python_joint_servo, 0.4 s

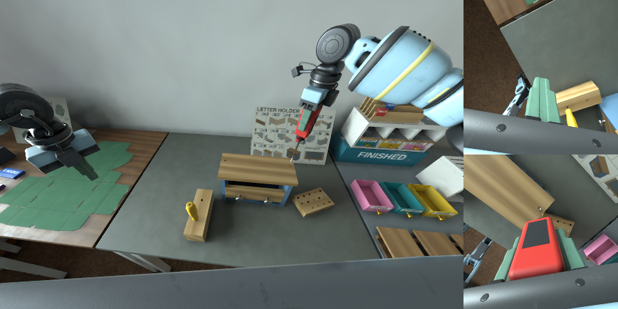R joints 111 40 -83 83 95 -103 -1, 530 -263 1149, 0 0 -100, 69 -72 0, 42. L joints 129 68 -114 111 -81 88 -96, 414 376 1077, -1 0 -100, 69 -72 -1, 0. Torso joints 496. Base. Head -3 45. Camera 123 -5 1424, 71 -4 -70, -5 -100 0
right.servo_j([1.939, 0.705, -1.440, 1.442, 1.652, -1.804, -0.014])
right.gripper.move(0.042)
left.servo_j([2.247, 1.193, -1.981, 1.931, -1.411, 1.534, -1.678])
left.gripper.move(0.000)
torso.move(0.496)
base.move(0.000, 0.000, 0.000)
head.move(-0.052, 0.778)

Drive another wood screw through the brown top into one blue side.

right.servo_j([1.928, 0.714, -1.440, 1.465, 1.649, -1.796, -0.002])
right.gripper.move(0.032)
